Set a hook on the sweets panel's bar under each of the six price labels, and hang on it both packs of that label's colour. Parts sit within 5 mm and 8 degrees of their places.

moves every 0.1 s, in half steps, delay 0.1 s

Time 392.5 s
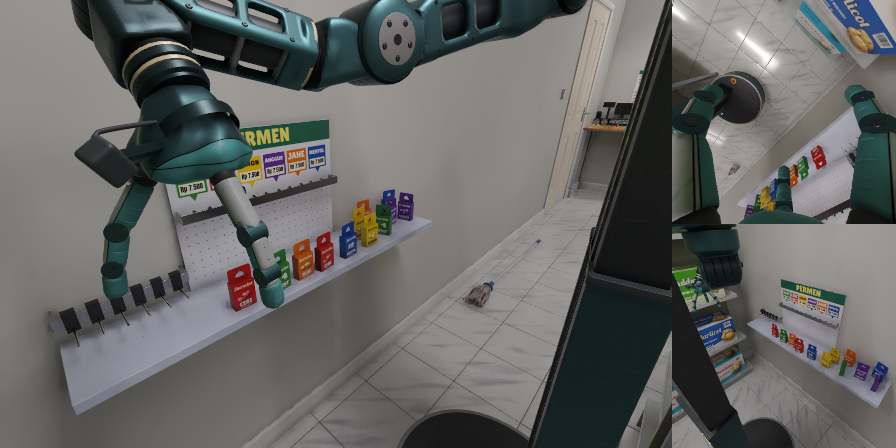C522 R470538321500600500421500561148t500416653i573542653m427542653e513487364

hold
R497506502501500504500t500506500i495497500m505497500
R490516507498502511500t500512500i490494500m510494500
R485534514499502518500t500511500i490494500m510494500
R482552523504502525500t500509500i491495500m509495500
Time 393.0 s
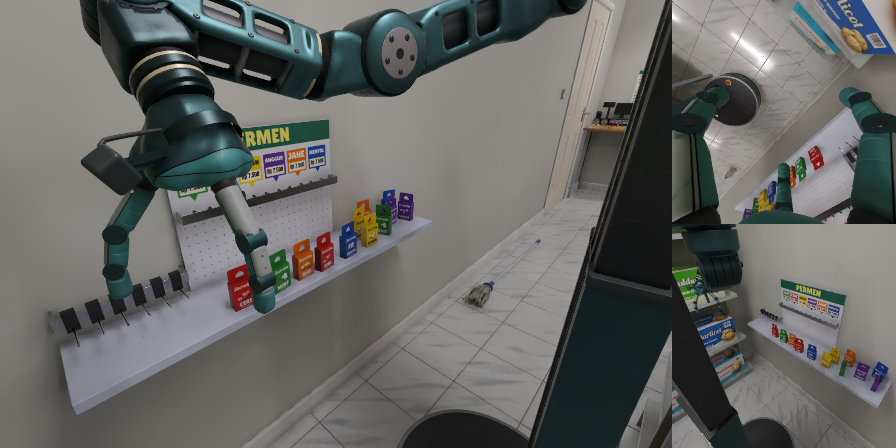C522 R468542323493600500421494562131t500426653i564537653m436537653e515493365

R483570530510498530500t500506500i491495500m509495500
R487582540515494534500t500505500i491495500m509495500
R493586548520488533500t500505500i491495500m509495500
R501586557525484526500t500507500i491495500m509495500
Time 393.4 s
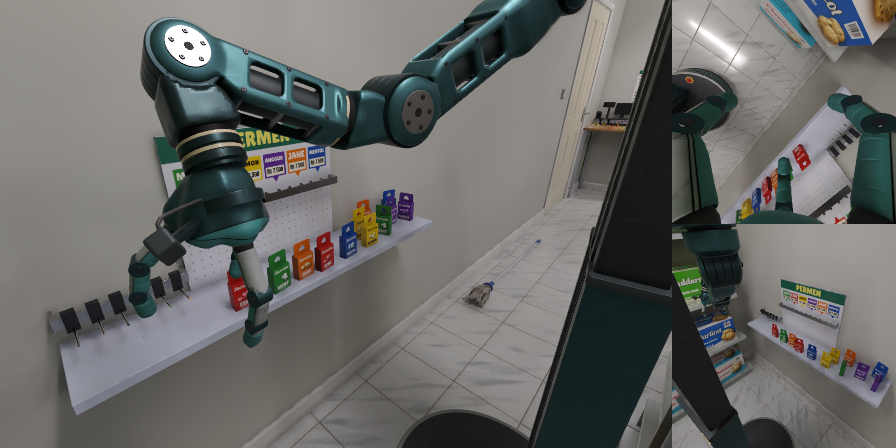C522 R464558331470595508423471556110t500433653i554531653m446531653e524511369

R507582565530480523500t500508500i490495500m510495500
R513578570530476520500t500508500i490494500m510494500
R521572574530470517500t500508500i490494500m510494500
R526566578529468516500t500508500i490494500m510494500
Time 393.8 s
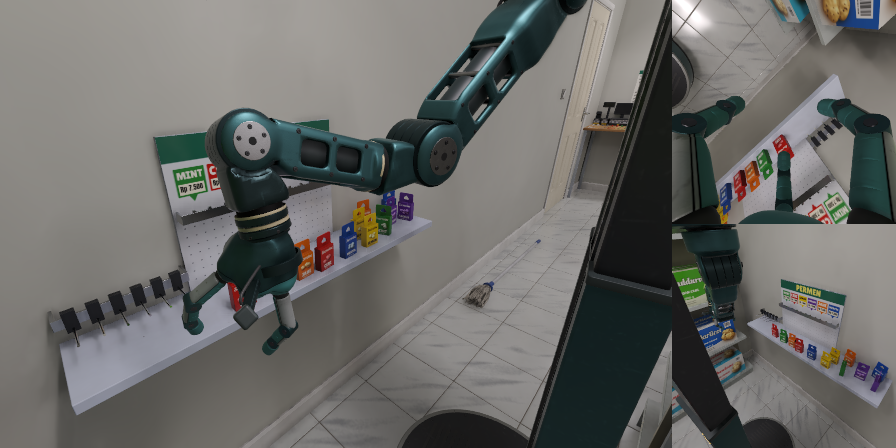C522 R466575346454586521421449534087t500443653i543525653m458525653e535525374

R534560582526466515500t500508500i490494500m510494500
R538552587524464512500t500508500i490494500m510494500
R542540589522462509500t500511500i495497500m505497500
R546534591522460506500t500512500i496498500m504498500
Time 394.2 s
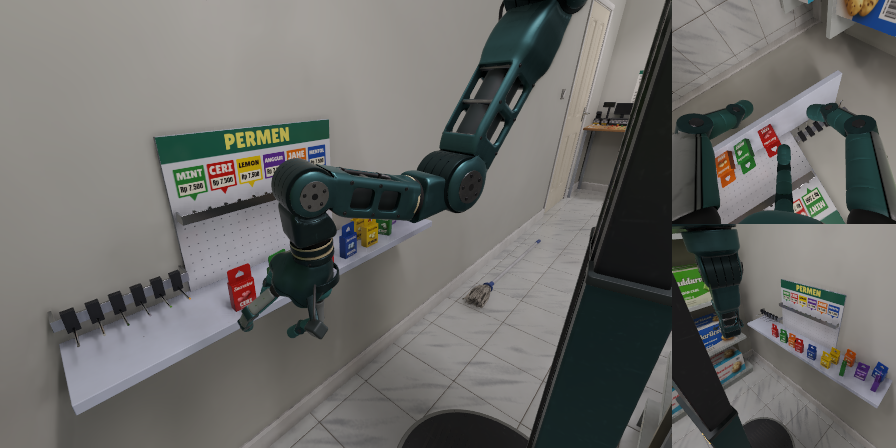C522 R473585365440578521421439502063t500454653i532518653m468518653e551538385

R550528590521458502500t500512500
R553522590519460498500t500504499i493496498m507496498
R556514591518460494500t500510496i484491494m516491494
R557508589518460491500t500504499i497498499m503498499
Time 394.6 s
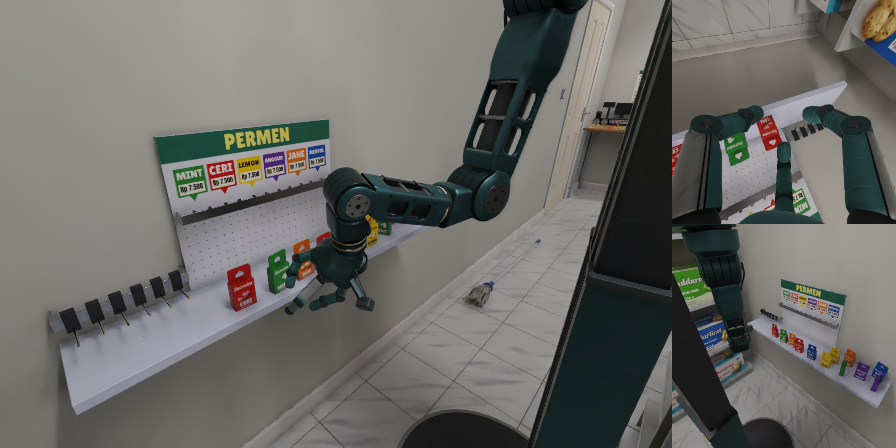C522 R486590386436576510426442466039t500467651i522513650m478513650e568545397

R559504588519462488500t500501501i505503502m495503502
R558502587518464484500i509505503m491505503
R559498585517464480500
R559494585516464478500
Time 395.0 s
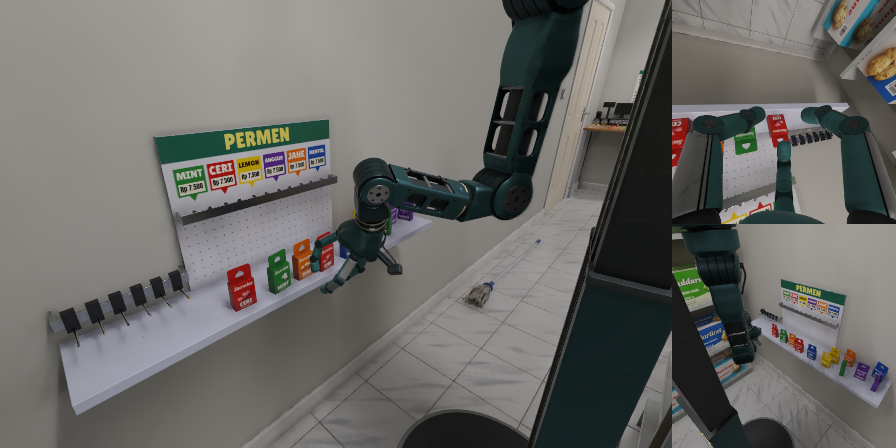C522 R497590402443582504432455443051t500466653i529517652m471517652e582547403

R561492584515466476500
R560490583512468473500
R561488581513470470500
R561488581512470469500
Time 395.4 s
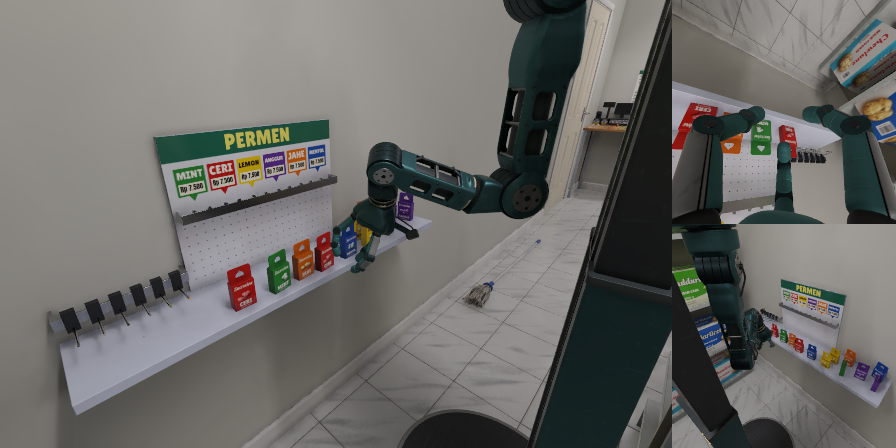C522 R511588420459591499441473424052t500465653i529517652m471517652e588547403

R561486581510470467500
R561486581508472467500
R560486580507472470500
R558488577507472472500
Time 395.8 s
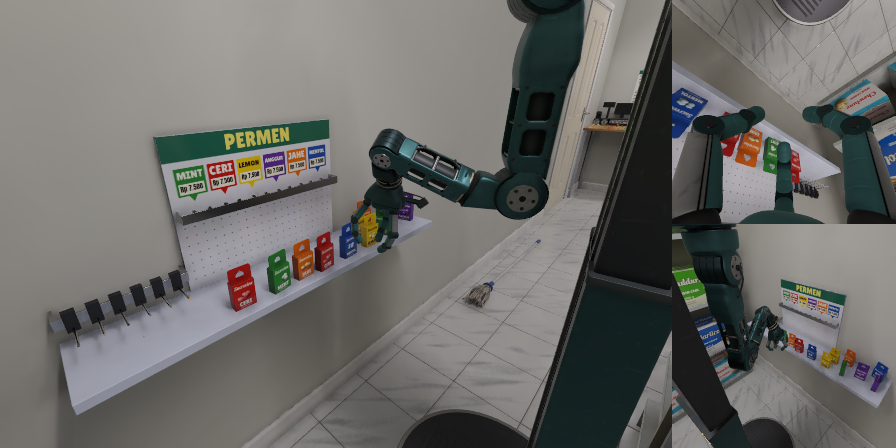C522 R525586437481598498455489411052t500465653i529517652m471517652e588547403

R555492569506476475500
R546496558506480478500
R535498544505484484500
R524502532504488489500
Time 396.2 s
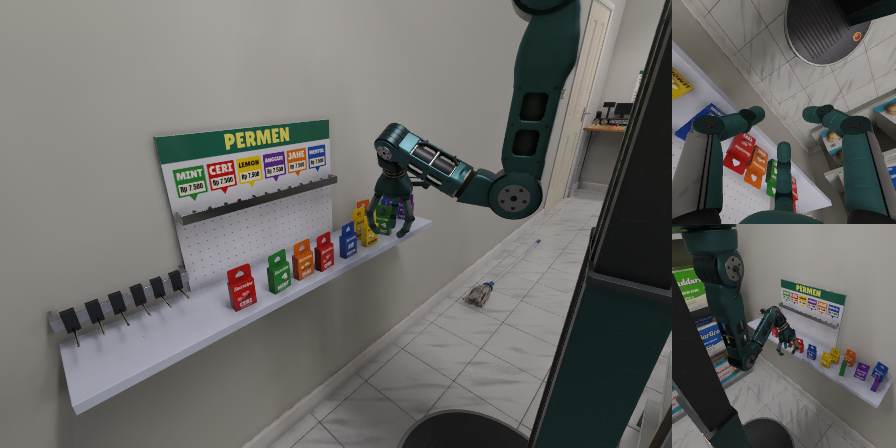C522 R537585451498600499470499405052t500465653i529517652m471517652e587547403

R514502519502492493500
hold
hold
hold
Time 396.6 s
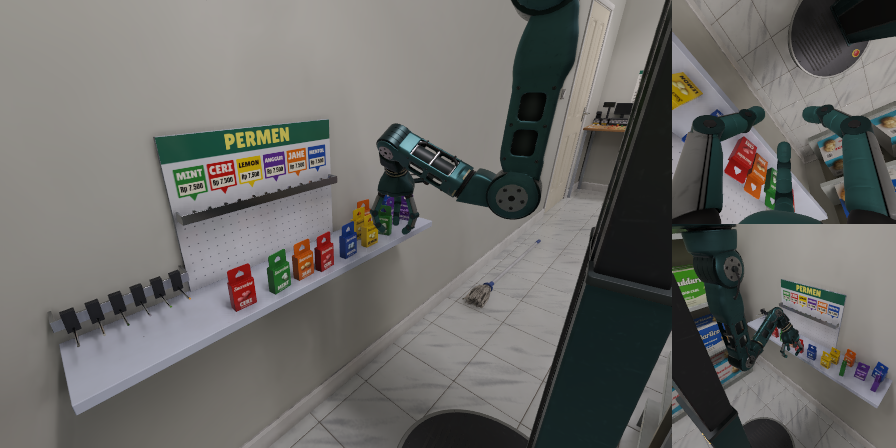C522 R538585453500600500472500404052t500465653i529517652m471517652e587547403

B500500501
B500500505
B500500514
B500500524
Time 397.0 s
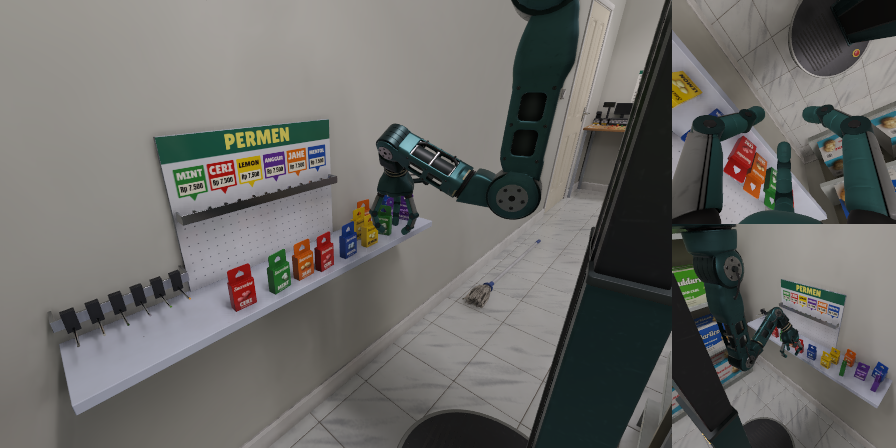C522 R537585452500600500474500404052t500465653i529517652m471517652e586547402

B500500534
B500500542
R499500498 B500500551
B500500558
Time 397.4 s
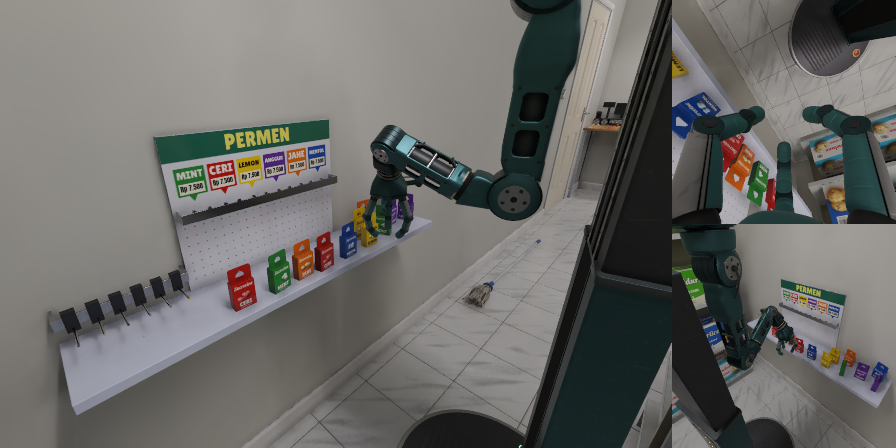C522 R530585443500600500485500401052t500465653i529517652m471517652e585547401

B500500565
B500500570
B500500574
B500500579
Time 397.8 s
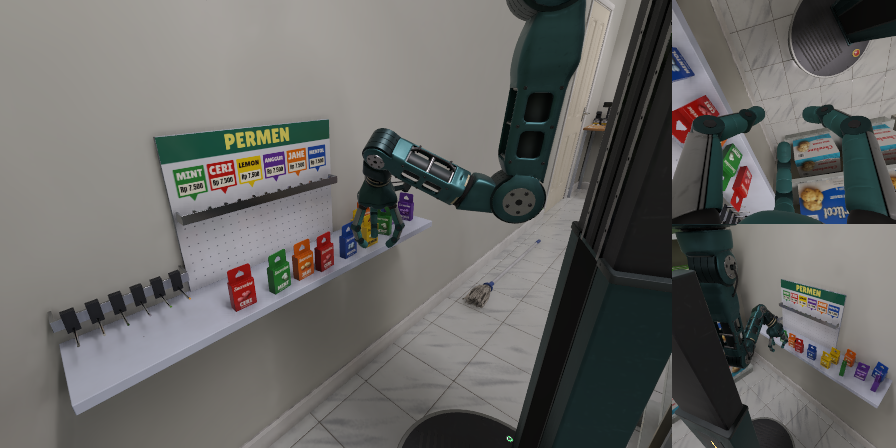C522 R521585428500600500505500400052t500465653i529517652m471517652e584547397

B500500582
B500500583
B500500583
B500500582
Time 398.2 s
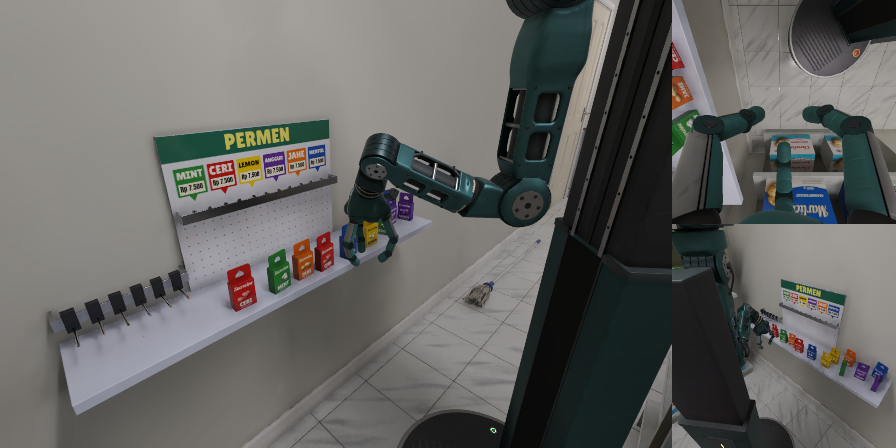C522 R515585407500600500530500404052t500465653i529517652m471517652e583547393

B500500581
B500500579
B500500574
B500500568
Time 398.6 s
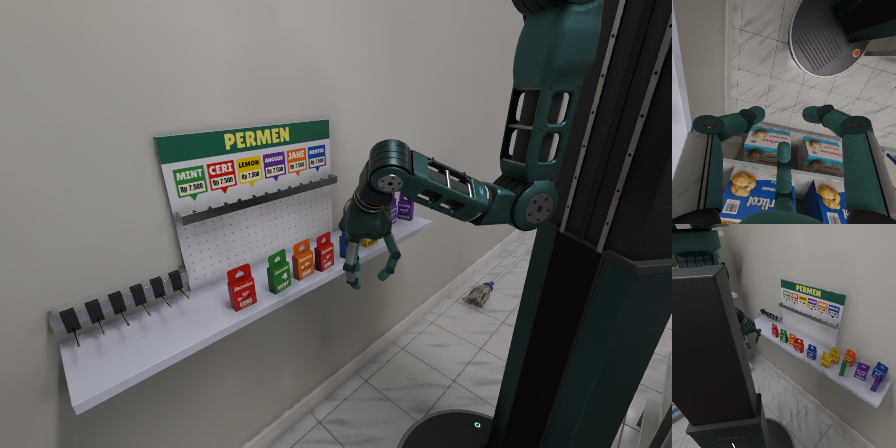C522 R513585387500600500551500414052t500465653i529517652m471517652e583547389

B500500563
B500500556
B500500548
B500500539
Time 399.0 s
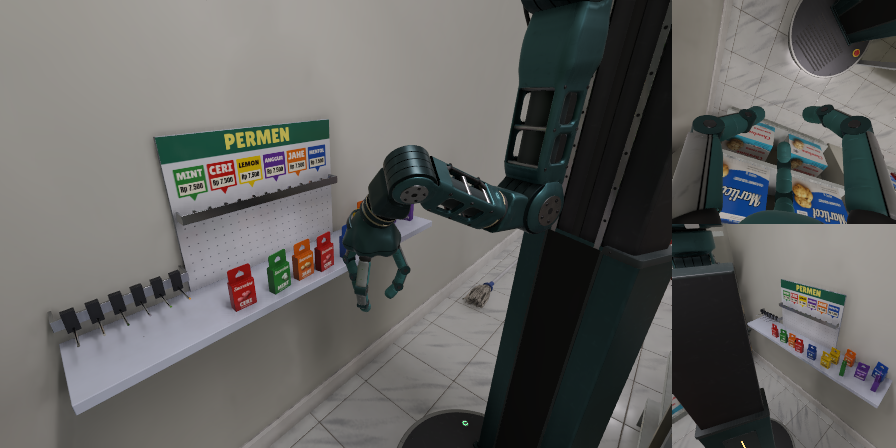C522 R515585372500600500565500424052t500465653i529517652m471517652e584547385

B500500530
B500500521
R499500502 B500500512
B502500504
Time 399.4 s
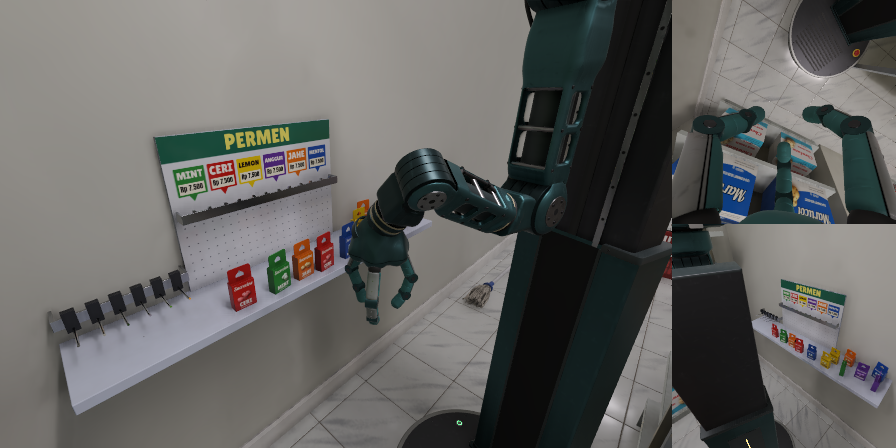C522 R517585366500600500570500428052t500465653i529517652m471517652e584547384

B507500500
B516500499
B526500499
B535500499
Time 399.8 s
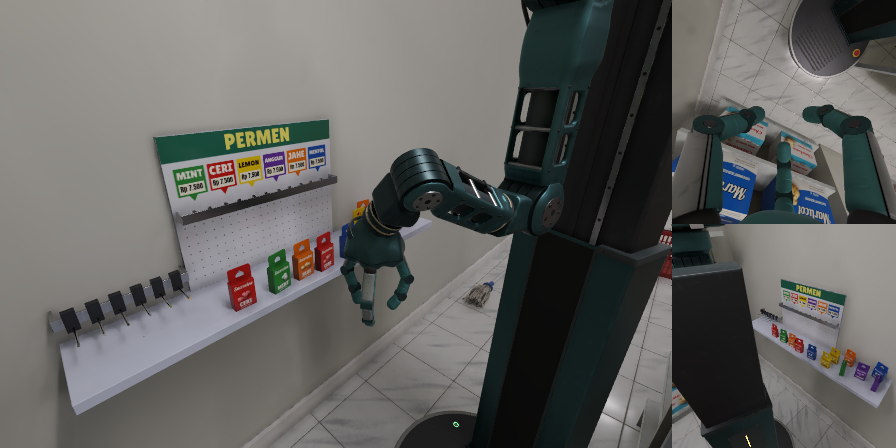C522 R512584365499600500570500428052t500465653i529517652m471517652e579547382

B543500499
B550500500
B556500500
B561500499
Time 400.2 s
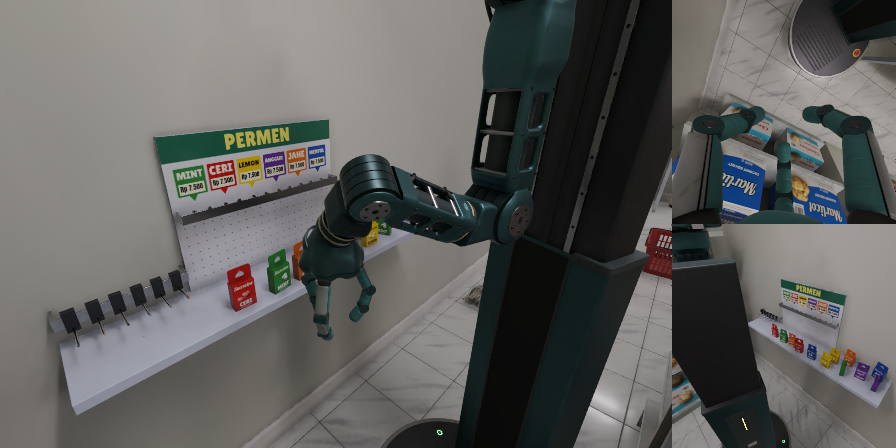C522 R492585356500600500570500428052t500465653i529517652m471517652e560547374

B565500499
B568500499
B571500499
B571500499
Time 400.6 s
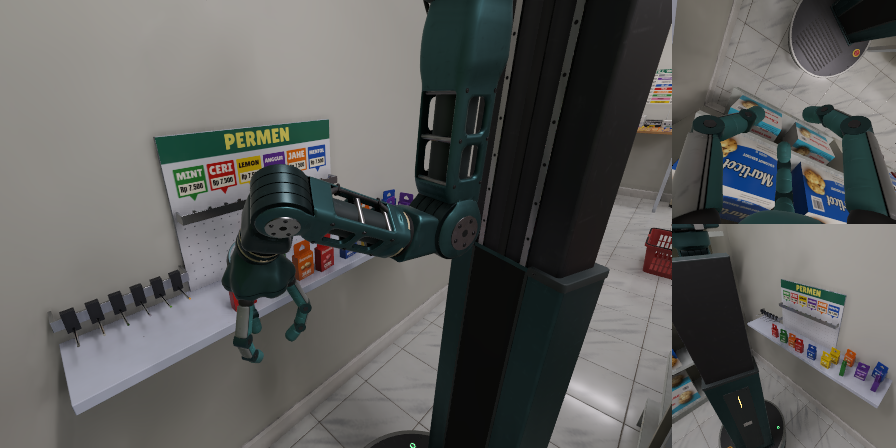C522 R466585345500600500570500428052t500465653i529517652m471517652e533547363

B570500499
B569500500
B566500500
B561500500
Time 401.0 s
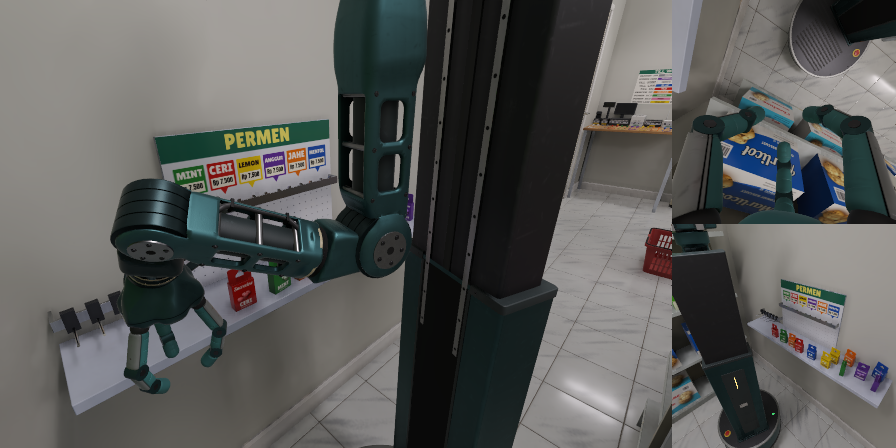C522 R438585334500600500569500428052t500465653i529517652m471517652e506547351

B555500499
B549500499
B542500499
B534500500
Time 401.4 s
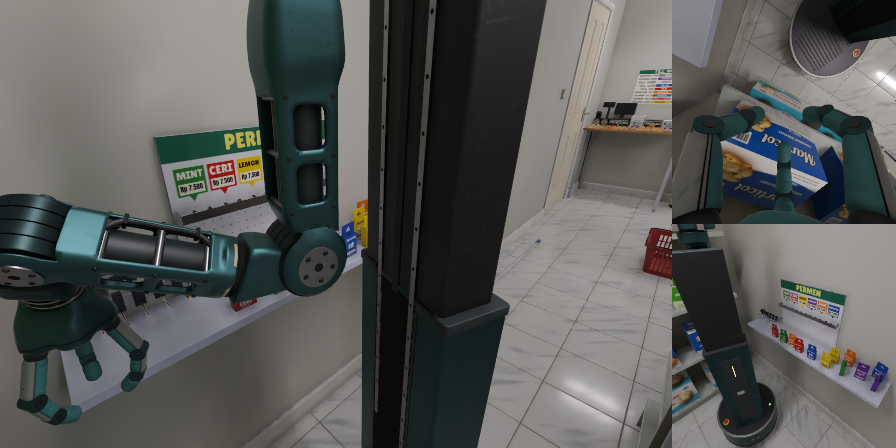C522 R418585325500600500569500428052t500465653i529517652m471517652e486547343

B525500500
B516500500
B508500500
B502500496
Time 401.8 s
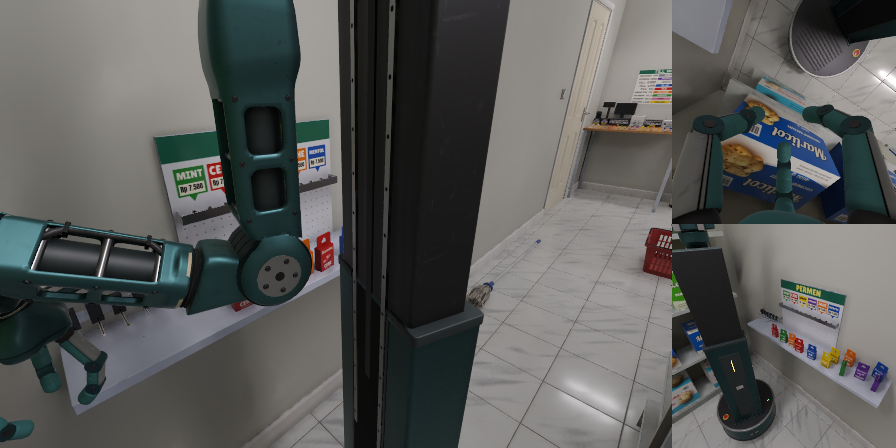C522 R411585322500600500569500428052t500465653i529517652m471517652e479547340

B499500489
B499500479
R499500502 B500500469
B500500460
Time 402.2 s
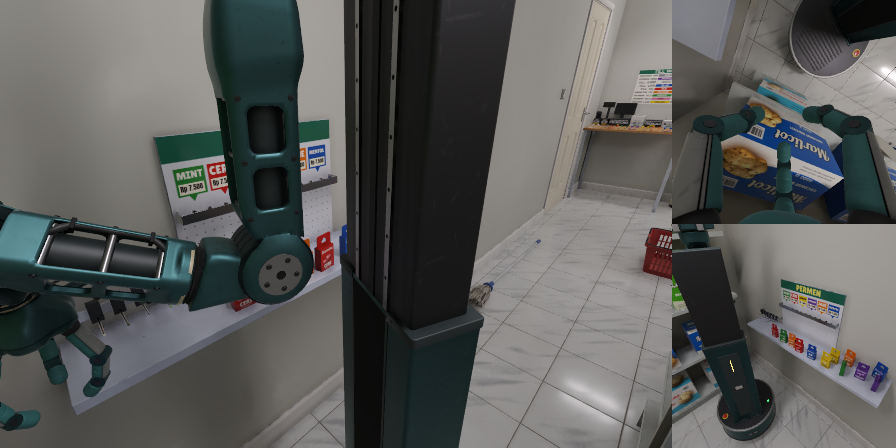C522 R410585329500600500564500423052t500465653i529517652m471517652e479547341

B500500453
B500500445
B500500439
R501500502 B500500432
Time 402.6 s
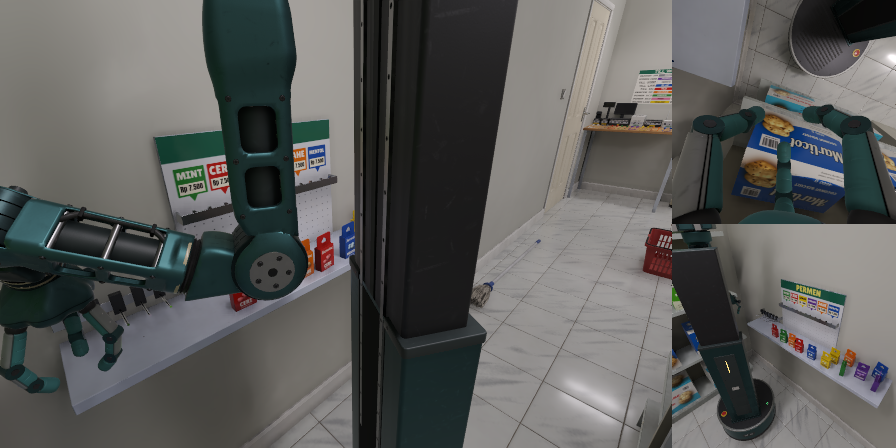C522 R408585341500600500552500415052t500465653i529517652m471517652e478547344

B500500428
B500500423
B500500421
B500500418
